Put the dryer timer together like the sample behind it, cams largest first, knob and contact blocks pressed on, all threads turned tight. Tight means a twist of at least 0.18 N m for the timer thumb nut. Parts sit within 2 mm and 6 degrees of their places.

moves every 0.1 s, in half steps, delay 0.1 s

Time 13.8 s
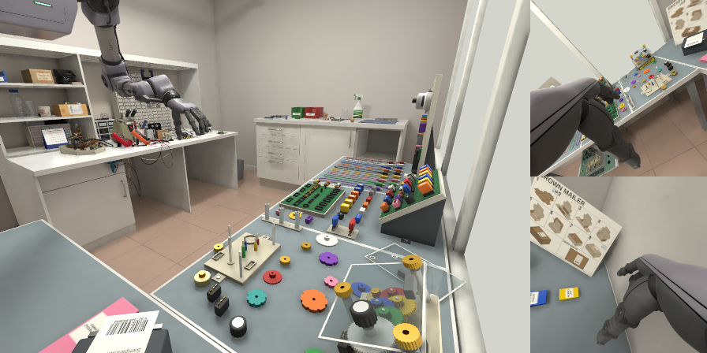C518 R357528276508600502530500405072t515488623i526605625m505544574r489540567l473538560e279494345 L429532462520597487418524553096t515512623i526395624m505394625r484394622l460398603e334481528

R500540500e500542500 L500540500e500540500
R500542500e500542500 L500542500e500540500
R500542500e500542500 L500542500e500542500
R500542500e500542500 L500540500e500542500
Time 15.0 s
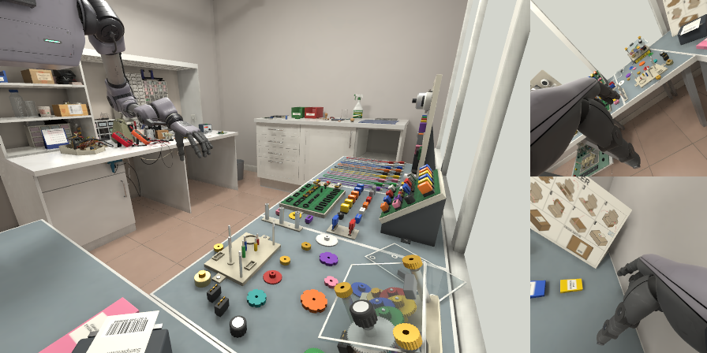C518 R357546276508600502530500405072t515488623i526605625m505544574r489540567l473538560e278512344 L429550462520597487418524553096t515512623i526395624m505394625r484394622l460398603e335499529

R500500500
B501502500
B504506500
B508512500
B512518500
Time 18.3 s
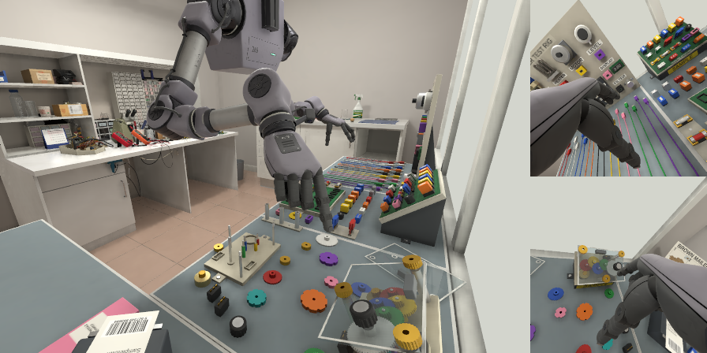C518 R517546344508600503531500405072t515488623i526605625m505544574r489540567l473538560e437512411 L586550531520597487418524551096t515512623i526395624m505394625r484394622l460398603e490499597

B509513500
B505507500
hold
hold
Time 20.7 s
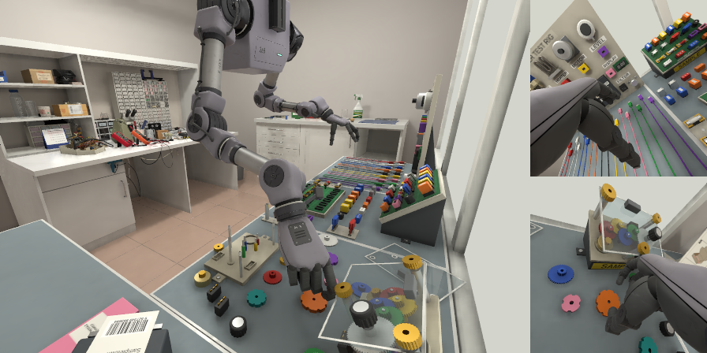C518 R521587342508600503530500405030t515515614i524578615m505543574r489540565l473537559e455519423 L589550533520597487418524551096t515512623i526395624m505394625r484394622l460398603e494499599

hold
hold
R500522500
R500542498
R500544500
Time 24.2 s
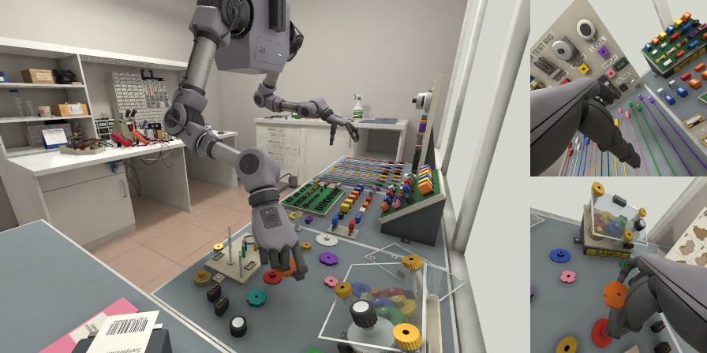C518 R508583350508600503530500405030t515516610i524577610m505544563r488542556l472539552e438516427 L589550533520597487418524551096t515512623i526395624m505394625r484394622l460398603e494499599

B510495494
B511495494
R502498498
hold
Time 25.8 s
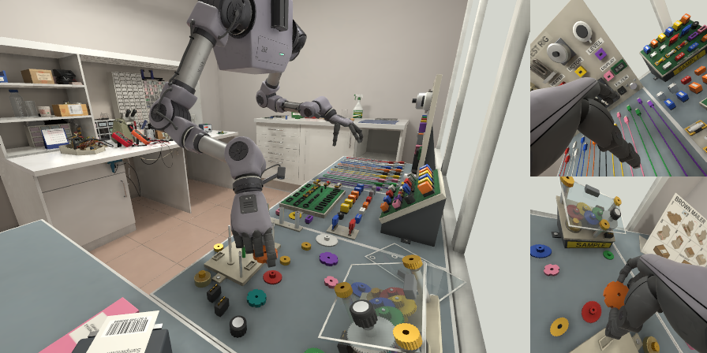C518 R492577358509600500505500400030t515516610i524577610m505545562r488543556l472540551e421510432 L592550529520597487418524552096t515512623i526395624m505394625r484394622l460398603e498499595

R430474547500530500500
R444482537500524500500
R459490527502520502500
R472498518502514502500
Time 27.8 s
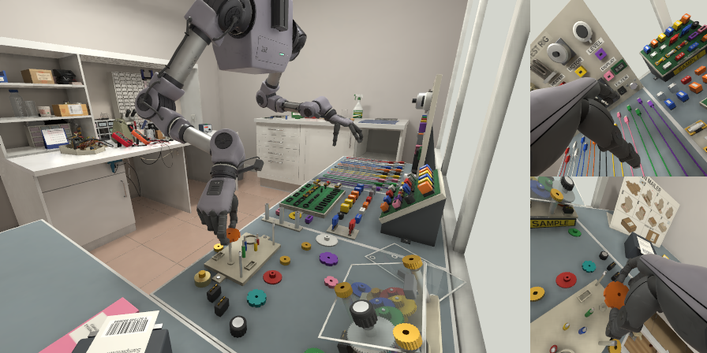C518 R476576370508600498479500402030t514516609i524577611m505545562r488543556l472540551e413505441 L592550529520597487418524552096t515512623i526395624m505394625r484394622l460398603e498499595

R500508500
R500510500
R500510500t502506499
R500506500
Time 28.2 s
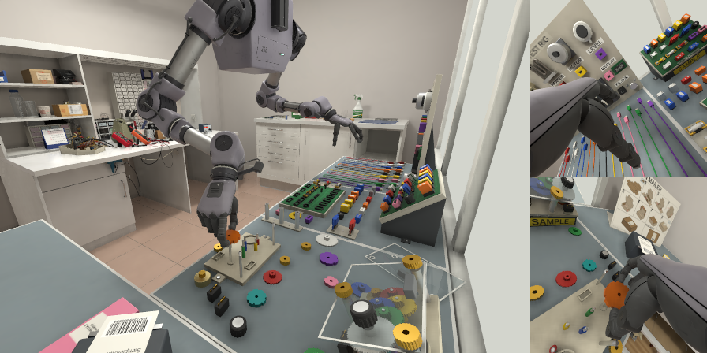C518 R475578370508600498479500402030t514516609i524577610m505545562r488543556l472540551e413505441 L592550529520597487418524552096t515512623i526395624m505394625r484394622l460398603e498499595

hold
hold
R500512500
R500526500
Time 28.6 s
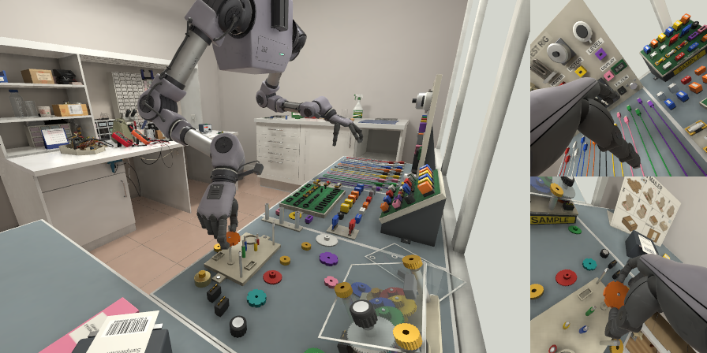C518 R475579370508600498479500402030t515516609i524577611m505545562r488543556l472540551e414506442 L592550529520597487418524552096t515512623i526395624m505394625r484394622l460398603e498499595

R500534500
R500538500
R500538500
R502536500
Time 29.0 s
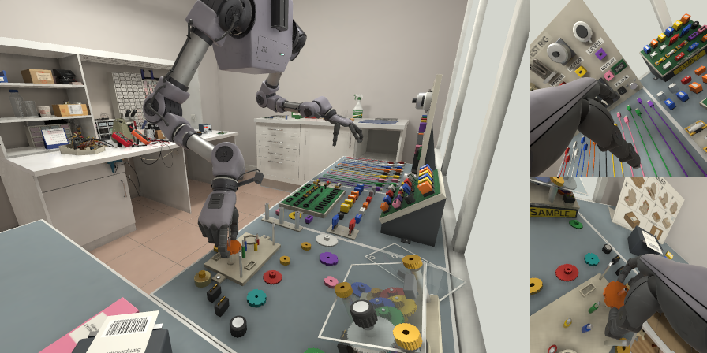C518 R475587370508600498479500402030t516516609i524577611m505545562r488543556l472540551e418509444 L592550529520597487418524552096t515512623i526395624m505394625r484394622l460398603e498499595

R500532500
R500528500t501504499i500496499
R500516500t500501500i500499500
Rt500500501i500500501
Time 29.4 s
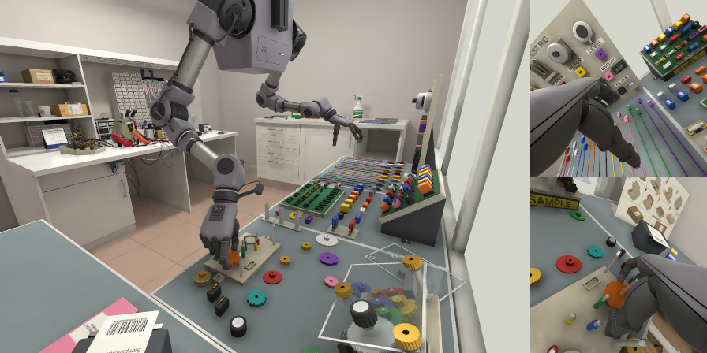C518 R475593370508600498479500402030t516516609i524577611m505545562r488543556l472540551e421511445 L592550529520597487418524552096t515512623i526395624m505394625r484394622l460398603e498499595

Rt500499501i500501501
Rt500499502i500501502
Rt500499502i500501502
Rt500499503i500501503
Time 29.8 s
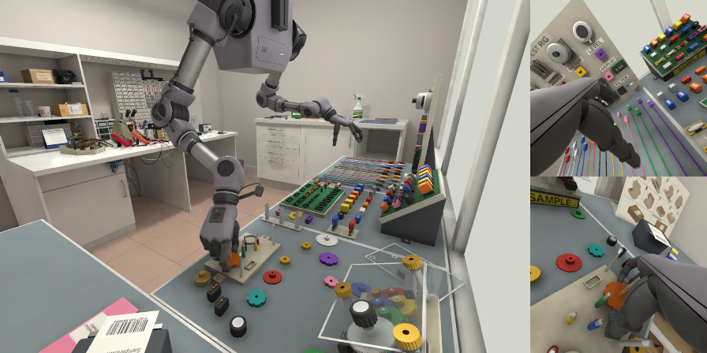C518 R475594370508600498479500402033t515514611i524579612m505545562r488543556l472540551e421511445 L592550529520597487418524552096t515512623i526395624m505394625r484394622l460398603e498499595

hold
Ri500500501m500499504r500499503l500499503
Rt500499500i500501500m500499506r500499505l500499504
Ri500501499r500499505l500499504
Rm500500506r500499505l500499505
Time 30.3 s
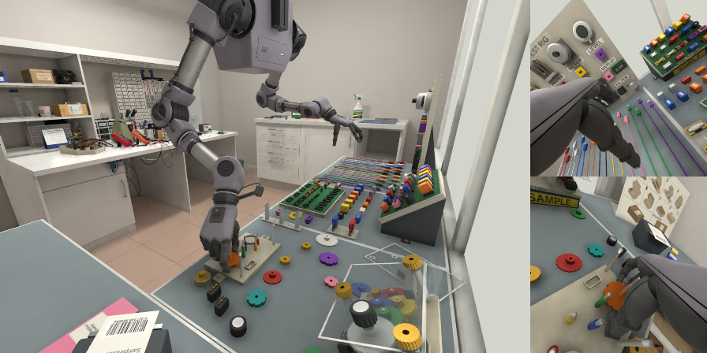C518 R475594370508600498479500402034t515513613i524580615m505544567r488542559l472539554e421511445 L592550529520597487418524552096t515512623i526395624m505394625r484394622l460398603e498499595

Rm500500506r500499505
Rt500498502i500502502m500499505r500499504l500499504
Ri500502503r500499503
Rt500498502
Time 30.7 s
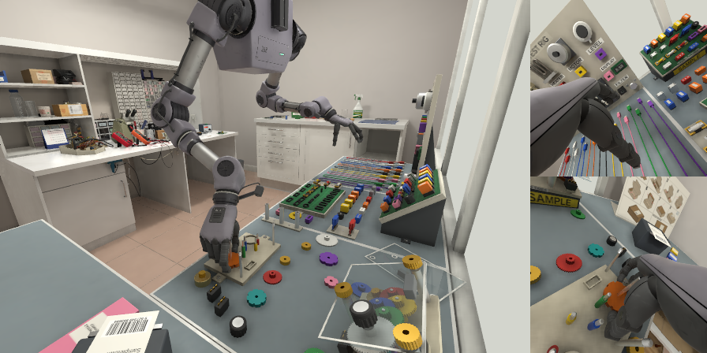C518 R475593370508600498479500402036t515512614i524582615m505544573r489541565l473538558e421511445 L592550529520597487418524552096t515512623i526395624m505394625r484394622l460398603e498499595

hold
hold
R500478502
R500454500t501498501i500501500
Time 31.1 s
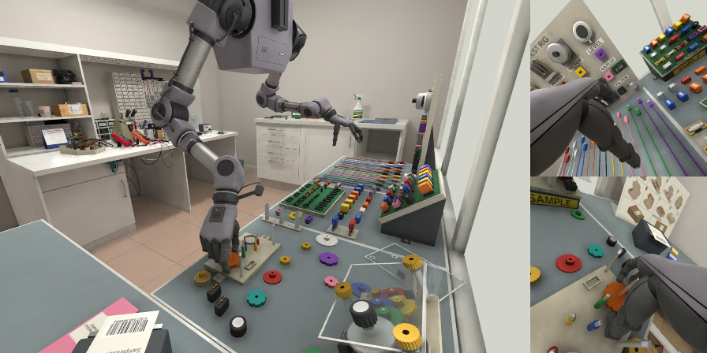C518 R476592370508600498479500402037t515511615i524582617m505543574r489540566l473538559e420511445 L592550529520597487418524552096t515512623i526395624m505394625r484394622l460398603e498499595

R502436498
R506432499t500502498i500499498
R523446503500496500500t500504497i500497498
R541464505500490500500t500504499i500496499m500500499r500500499
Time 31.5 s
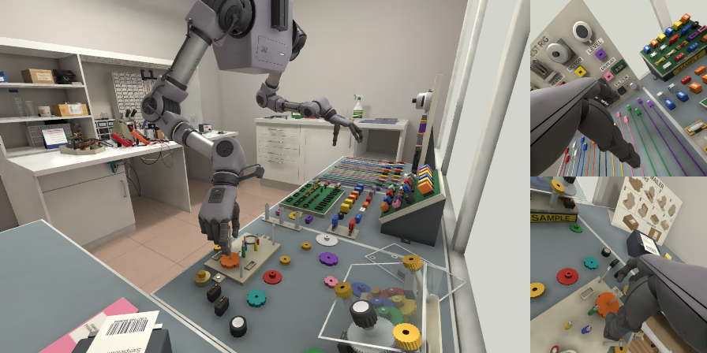C518 R477578370508600498480500402035t515512614i524581615m505543574r489540566l473538559e415507442 L592550528520597487418524552096t515512623i526395624m505394625r484394622l460398603e498499595

R567478505500484498500t500500498i500499498m500500501r500499500
R586486507500478500500t500499500i500500499r500499500
R598492507500476500500t500503500i500498500m500500499r500500499l500500499
R598498507500476500500t500501498i500500499m500501500r500501500l500499500
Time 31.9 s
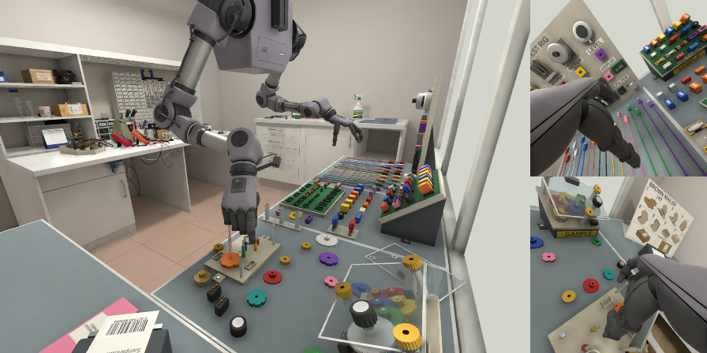C518 R492575371508600499492500400034t516513613i524580614m505543574r489539566l473538559e423512445 L592550529520597487418524552096t515512623i526395624m505394625r484394622l460398603e498499595

R598506507500476500500t500503499i500497499m500500499
R598514509500476500500t500504499i500495498m500500497r500501498l500500498
R596524510500476498500t500499500i500501500m500500501r500500501l500500501
R592532508500478498500t500501500i500499500m500500501r500499500l500501500
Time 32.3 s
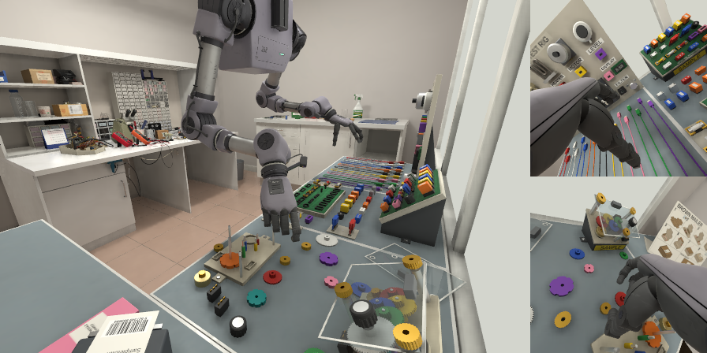C518 R516578373508600501513500401028t516517612i523576613m505543572r489541564l473538558e446522451 L592550529520597487418524552096t515512623i526395624m505394625r484394622l460398603e497499595

R588536507500478500500t500497498i501503499r500499502l500500502
R584536507500480500500t500500499i500500499r500499500l500500501
R567528505500484498500t500503500i500497499m500500498r500501498l500500498
R545520504502488498500t500499499i500501499m500500501r500501500l500499500
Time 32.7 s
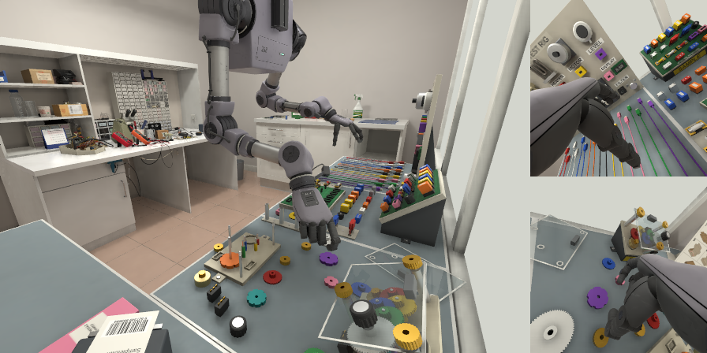C518 R534585375508600502527499404030t516516611i524577612m505543574r489540565l473538559e462524451 L592550529520597487418524552096t515512623i526395624m505394625r484394622l460398603e497499595

R523512503m500500501r500500501l500500501
R508504499500498500500l500500501
R500500500t500499500i500501500
hold
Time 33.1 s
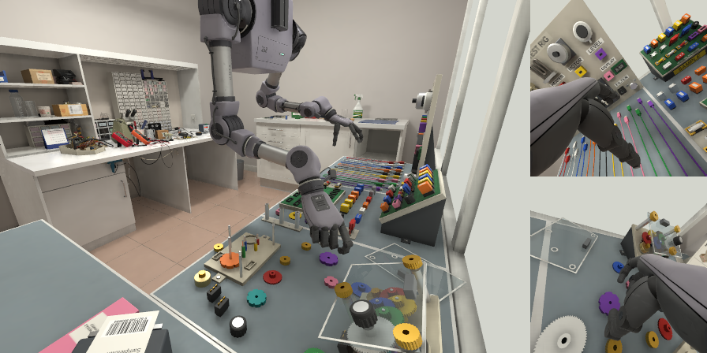C518 R537587375508600502530500405032t516514610i524579611m505543574r489540566l473538559e465524450 L592550529520597487418524552096t515512623i526395624m505394625r484394622l460398603e498499595

hold
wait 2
R496522497
R496544497
R496546497
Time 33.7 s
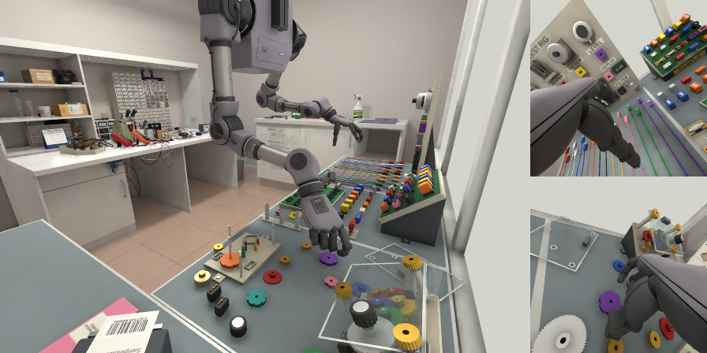C518 R536591375508600503530500405032t516514610i524579611m505543574r489540566l473538559e465524449 L592550529520597487418524552096t515512623i526395624m505394625r484394622l460398603e498499595

R498534498
R498528500
R498522502
hold
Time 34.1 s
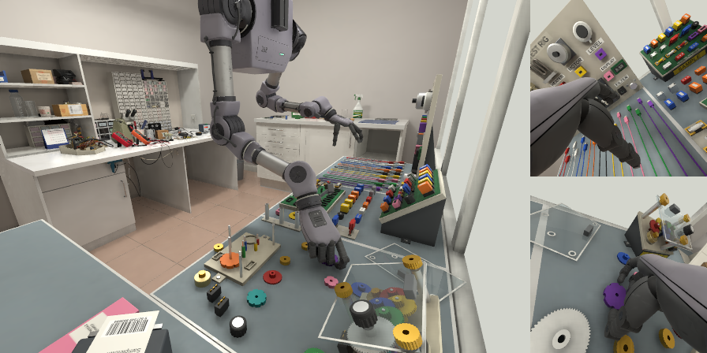C518 R536597374508600502530500405032t515514610i524578611m505543574r489540566l473538559e466524448 L592550529520597487418524552096t515512623i526395624m505394625r484394622l460398603e498499595

R498508502t500502499i500498499
Rt500505499i500495499
Rt500505499
Ri500495500
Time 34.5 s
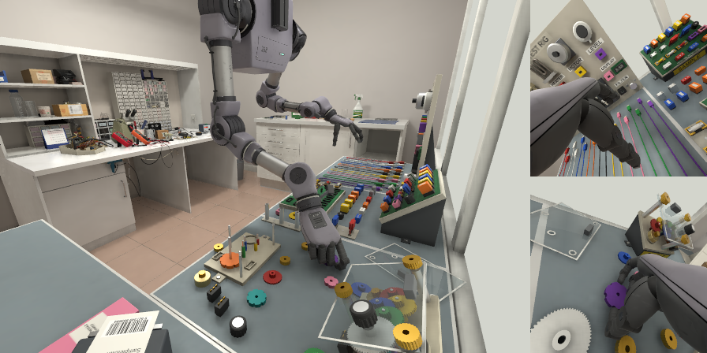C518 R536598374508600502530500405028t516516608i524576610m505543574r489540566l473538559e466524448 L592550528520597487418524552096t515512623i526395624m505394625r484394622l460398603e498499595

Rt500502500i500499500
Rt500504500i500497500m500500499r500500499
Rt501507499i500495498m500500497r500500497l500500497
Rt500507499
Ri499494498m500500497r500500497
Rm500500497r500500497l500500498
Rm500500497r500500497l500500498
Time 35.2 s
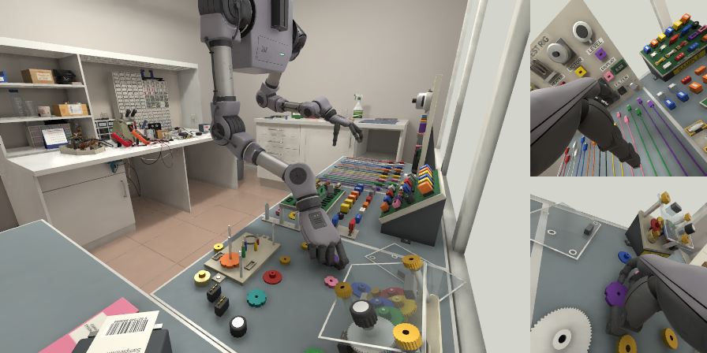C518 R536598374508600502530500405025t515519608i523574609m505544571r489540563l473538557e466524448 L592550528520597487418524552096t515512623i526395624m505394625r484394622l460398603e498499595

hold
Rm500500497r500500497l500500498
R498500500
R494490501m500500497r500501497l500501498
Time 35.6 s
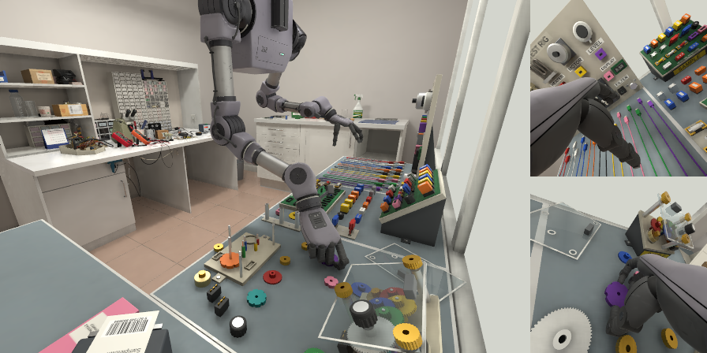C518 R536598374508600503530500405025t515519608i523574609m505544568r489540559l473538554e466524448 L592550528520597487418524552096t515512623i526395624m505394625r484394622l460398603e498499595

R488476500500502500500
R475468497500506500500t501506499m500500497l500501498
R461464497500510500500r500501499
R441460496500514500500
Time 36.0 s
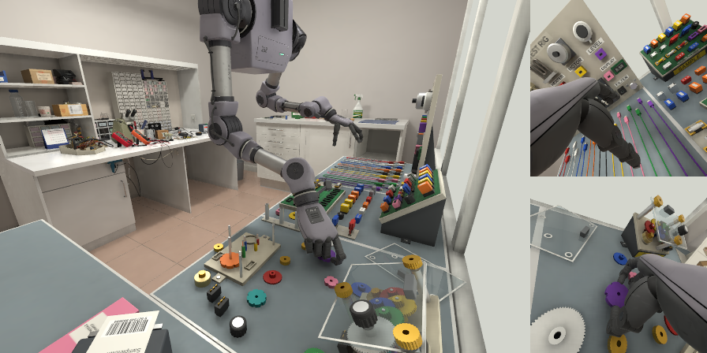C518 R532593374509600502527500404025t515519608i523574609m505544564r488541557l473539552e460524449 L592550528520597487418524552096t515512623i526395624m505394625r484394622l460398603e498499595

R427454493500518500500m500501499r500501499l500501499
R419452494500520500500
R414452493500522500500
R408458494500522500500
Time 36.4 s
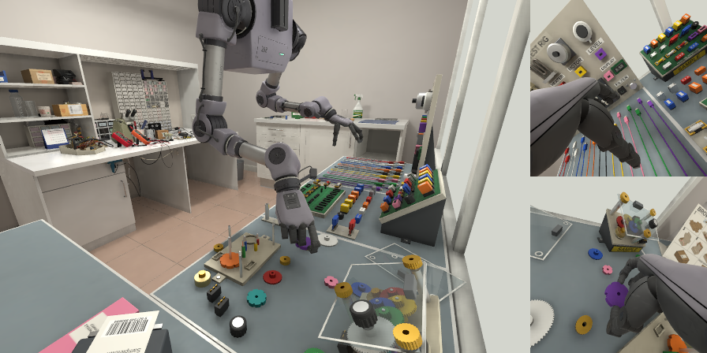C518 R518584373509600501515500401025t515519608i523574609m505544563r488542556l472539551e449522450 L592550528520597487418524552096t515512623i526395624m505394625r484394622l460398603e498499596

R402464493500524500500
R400474493500526500500
R400482493502526500500
R406490492502524502500
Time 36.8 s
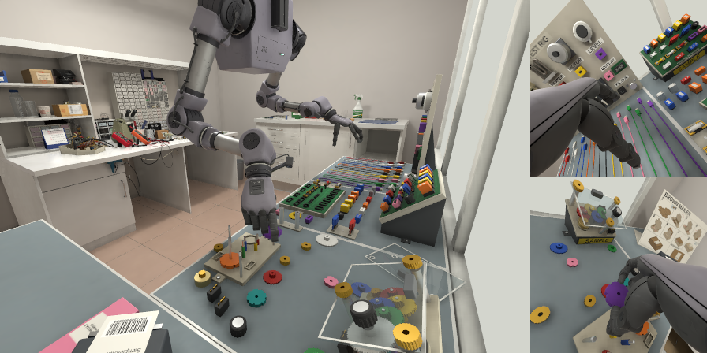C518 R497576372510600500497500400025t515519608i523574609m505545563r488542556l472540551e429516447 L592550529520597487418524552096t515512623i526395624m505394625r484394622l460398603e498499596

R418494492500520502500
R435498494500516500500
R451502496500512500500
R471508498500508500500
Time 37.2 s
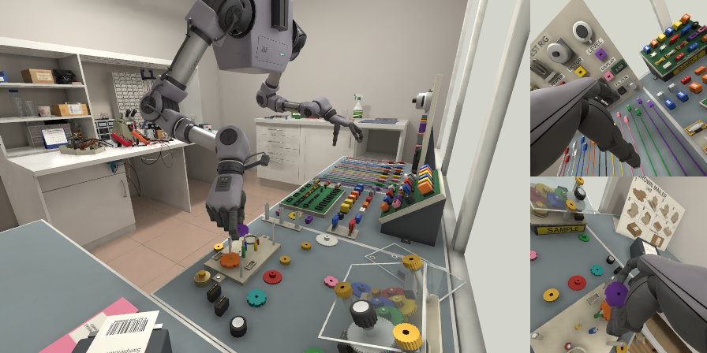C518 R478574370510600499481501402025t515519608i523574609m505545563r488542556l472540551e412504440 L592550529520597487418524552096t515512623i526395624m505394625r484394622l460398603e498499596

R486514500
hold
R498504500500500502500
hold
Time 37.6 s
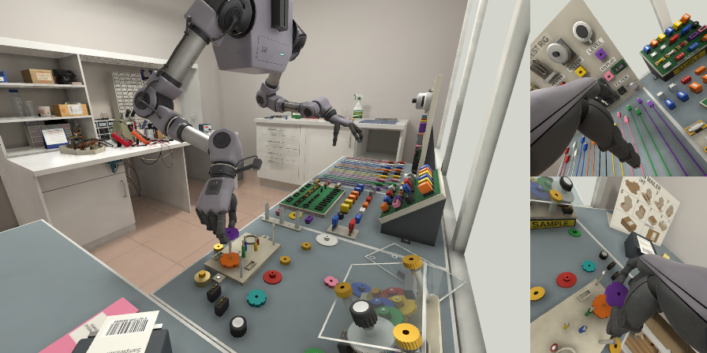C518 R475576370510600499478501402025t515519608i523574609m505545563r488542556l472540551e411504440 L592550529520597487418524552096t515512623i526395624m505394625r484394622l460398603e498499595

hold
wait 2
Rt502506499i499494499r500501500l500501500
hold
hold
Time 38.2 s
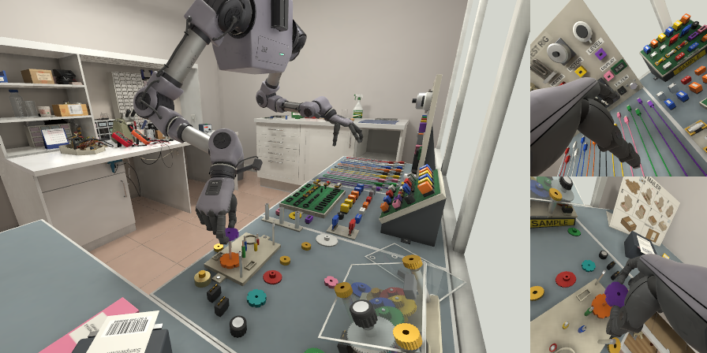C518 R475576370509600499478501402025t515519608i523574609m505545563r488542556l472540551e412504440 L592550529520597487418524552096t515512623i526395624m505394625r484394622l460398603e498499595

hold
R500502498
R500506498502500498500
R502508500
R500508500
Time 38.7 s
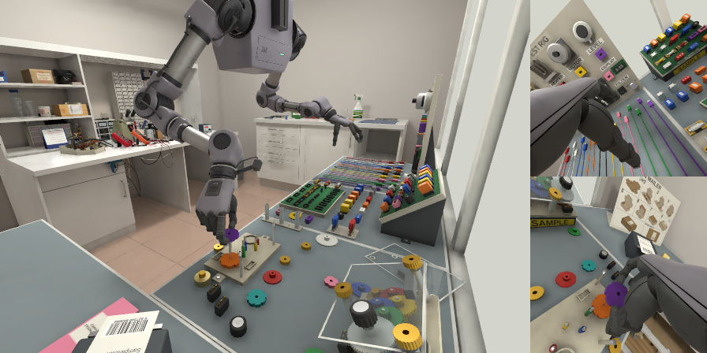C518 R475577370510599500478502402025t516519608i523574609m505545563r488543556l472541551e412504440 L592550529520597487418524552096t515512623i526395624m505394625r484394622l460398603e498499595

R500510500
R500508500
hold
R500502500
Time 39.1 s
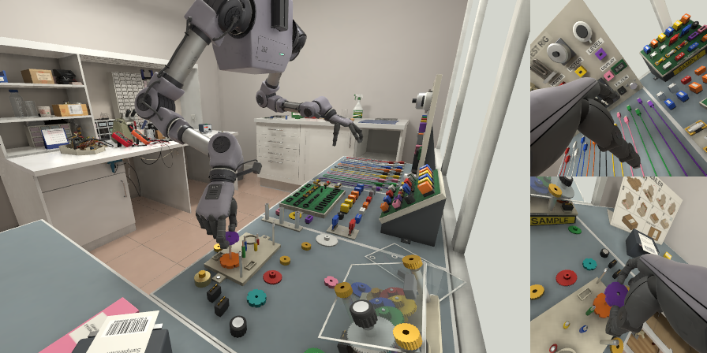C518 R475579370510599500478502402025t516519608i523574609m505545563r488543556l472541551e412505441 L592550529520597487418524552096t515512623i526395624m505394625r484394622l460398603e498499595

hold
hold
R500512500
R500524500
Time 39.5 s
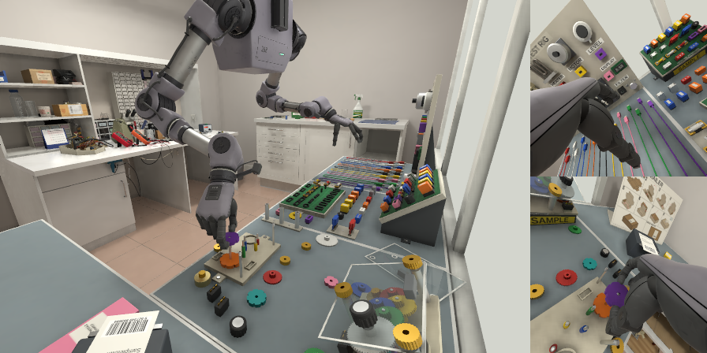C518 R475579370510599499478502402025t516519608i523574609m505545563r488543556l472541551e413505441 L592550529520597487418524552096t515512623i526395624m505394625r484394622l460398603e498499595

R502530502
R502532500
R500532500
R500534500
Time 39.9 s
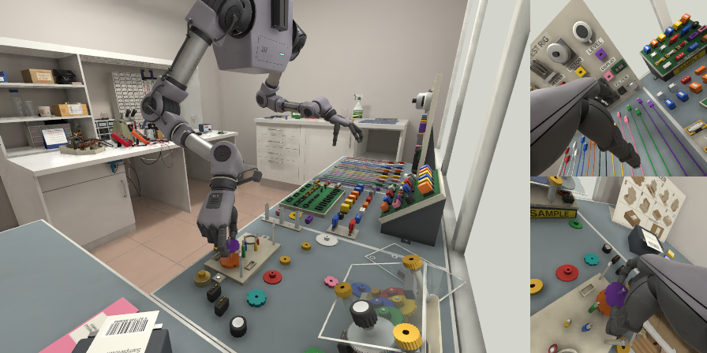C518 R475586370510600500478502402025t515519608i523574609m505545563r488543556l472541551e417508443 L592550529520597487418524552096t515512623i526395624m505394625r484394622l460398603e498499595

R500530500
R500524500t501505499i500496499
R502514500t500502500i500499500
R502504500t500499500i500501500
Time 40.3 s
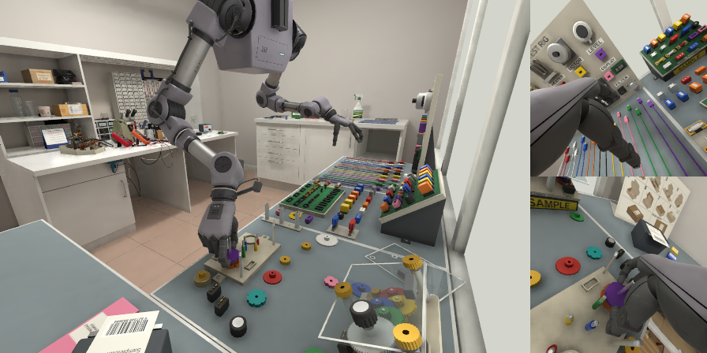C518 R475592370510599500478502402025t515519608i523574610m505545563r488543556l472541551e420510444 L592550529520597487418524552096t515512623i526395624m505394625r484394622l460398603e498499595

hold
R500500500t500499500i500501500
Rt500499500i500501500
Rt500497500i500503501
Rt501497500
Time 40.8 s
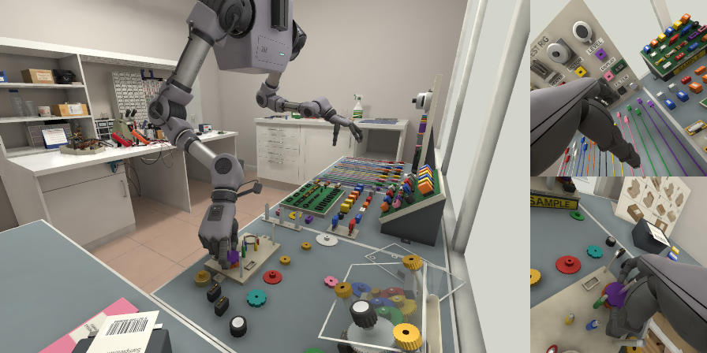C518 R475592370510599500478502402029t515517608i524576610m505545563r488543556l472541551e419510444 L592550529520597487418524552096t515512623i526395624m505394625r484394622l460398603e498499595

Rm500500501
Rm500499505r500498504l500498504
Rm500500506r500499505l500499504
Rm500500506r500499505l500499504
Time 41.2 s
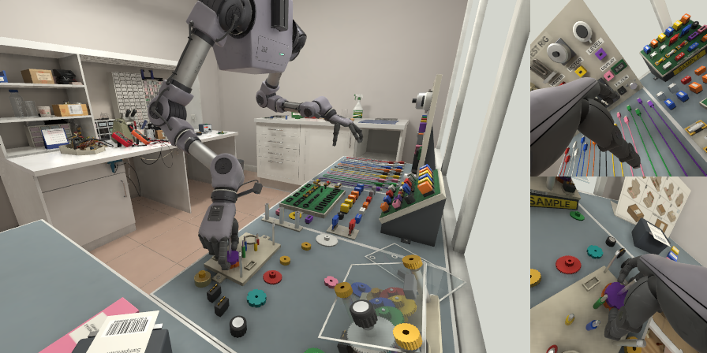C518 R475592370510599500478502402031t516515608i524578611m505544566r488542558l472539553e419510444 L592550529520597487418524552096t515512623i526395624m505394625r484394622l460398603e498499595

Rm500500506r500499506l500499504
Rm500499505l500499504
Rr500499504l500499504
R500496500m500500502l500499502
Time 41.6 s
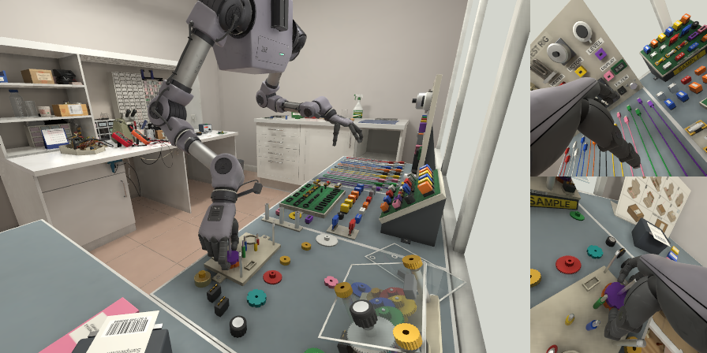C518 R475592370510599500478502402031t516515608i524578611m505543573r489540565l473538558e419510444 L592550529520597487418524552096t515512623i526395624m505394625r484394622l460398603e498499595

R500478500
R500458498
R505446491
R512446482t500502500i500498499
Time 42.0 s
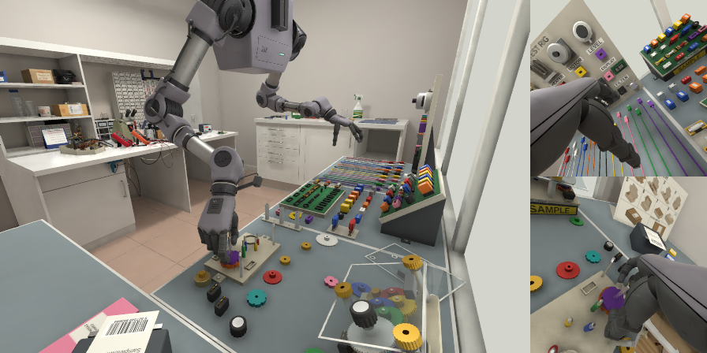C518 R476584369510599499478502402031t516515608i524578611m505544574r489540566l473537559e416507442 L592550529520597487418524552096t515512623i526395624m505394625r484394622l460398603e498499595

R526456464500498502500t500503500
R535468447498494502500t500501500i500499499
R542486438498492500500t500502500i500498500
R542504438498494500500t499500500i500499500
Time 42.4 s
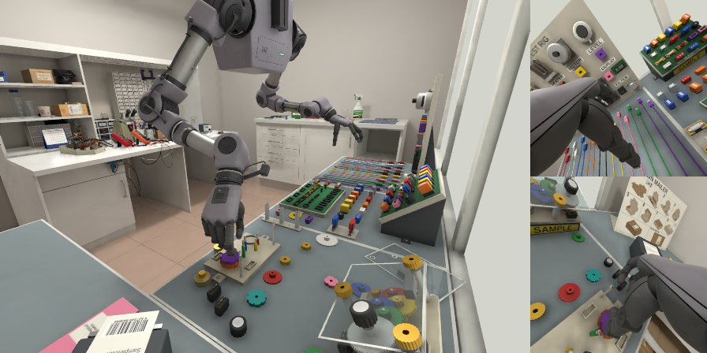C518 R482578359509600499482501402028t516517608i524576610m505544574r489540566l473537559e419508433 L592550528520597487418524552096t515512623i526395624m505394625r484394622l460398603e498499595

R542526438498494502500i500500501
R541542440500494502500i500501500
R532540453500496500500
R522530469498498500500
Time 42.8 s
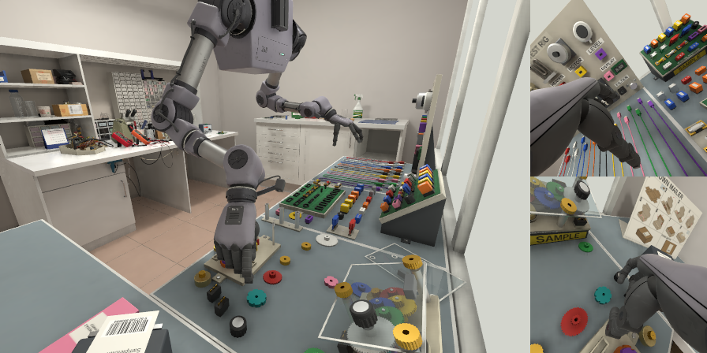C518 R490584348508600500485501401028t515517608i524576610m505544574r489540566l473537559e429513427 L592550529520597487418524552096t515512623i526395624m505394625r484394622l460398603e498499595

R510518485498498500500
R503506496
hold
hold
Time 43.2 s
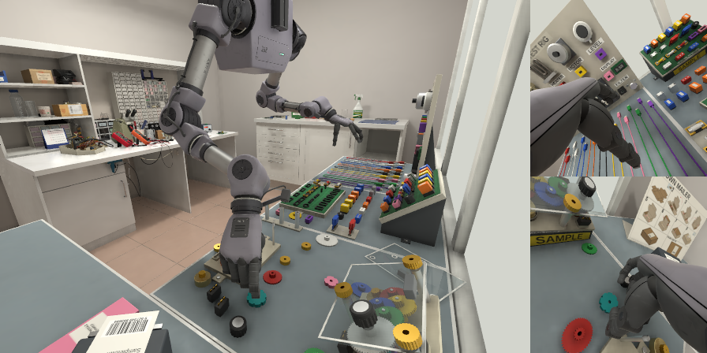C518 R492587345508600499487500401028t515517608i524576610m505544574r489540566l473537559e436515426 L592550529520597487418524552096t515512623i526395624m505394625r484394622l460398603e498499595

hold
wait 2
R498522498
R496544497
R498546498
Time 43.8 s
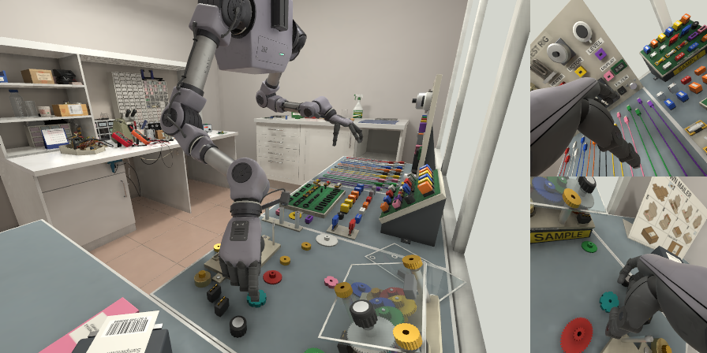C518 R492590344508600499487500401028t515517608i524576610m505544574r489540566l473537559e436516426 L592550528520597487418524552096t515512623i526395624m505394625r484394622l460398603e498499595

R500534498
R498526500
R500520502
R500512502
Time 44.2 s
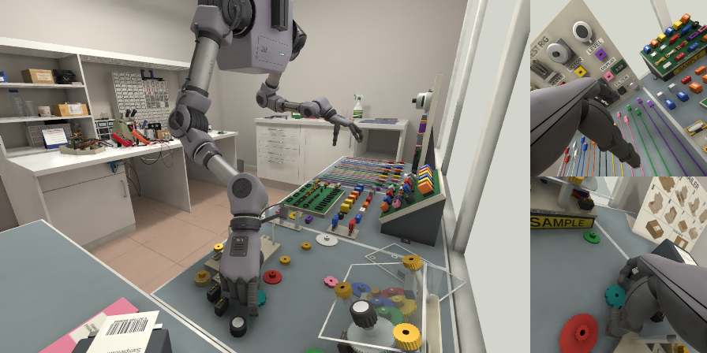C518 R491597344508600499487500401028t515517608i524576610m505544574r489540566l473537559e441517427 L592550528520597487418524552096t515512623i526395624m505394625r484394622l460398603e498499595

hold
Rt501503500i500499500
R498504502t501507500i500495500
hold
hold
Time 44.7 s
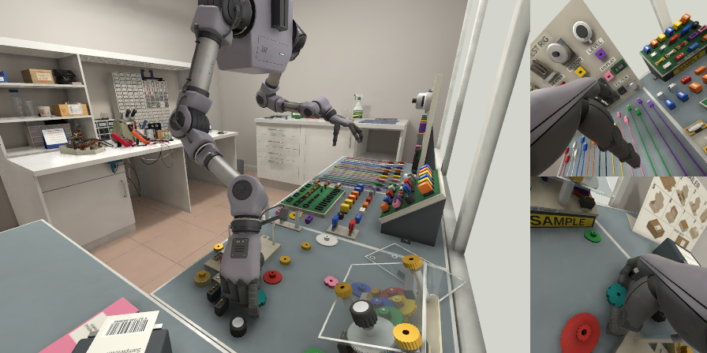C518 R492598344509600499487500401024t516520608i523574609m505544574r489540566l473537559e441518427 L592550528520597487418524552096t515512623i526395624m505394625r484394622l460398603e498499595

Rt500499500i500500501
Rt500501500i500498500m500500499r500500499l500500499
Rt500503500i500495499m500500497r500500497l500500497
Rt500504500
Rt500506500i499494499m500500497r500500497
Rm500500497r500500497l500500498
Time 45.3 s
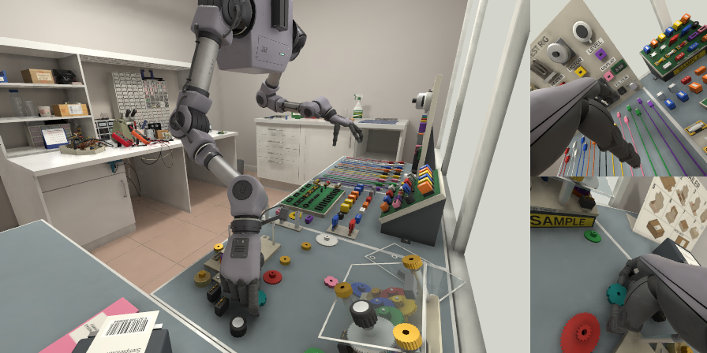C518 R492598344509600499487500401021t516521608i523571609m505544572r489540563l473537557e441518427 L592550528520597487418524552096t515512623i526395624m505394625r484394622l460398603e498499595

Rm500500497l500500498
Rt501506499m500500497r500500497l500500498
Rm500500497r500501497l500501498
R498502502
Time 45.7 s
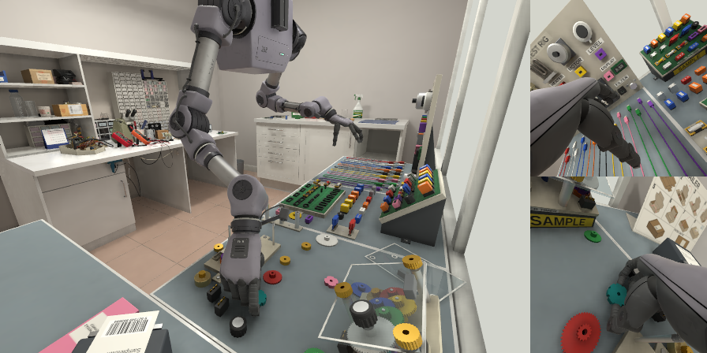C518 R492598344509600499487500401021t515522608i523571609m505544568r489540560l473537554e441518427 L592550528520597487418524552096t515512623i526395624m505394625r484394622l460398603e498499595

R498486500m500500497r500501497l500501498
R498466500
R498442498
R500428500m500501498r500501499l500501499
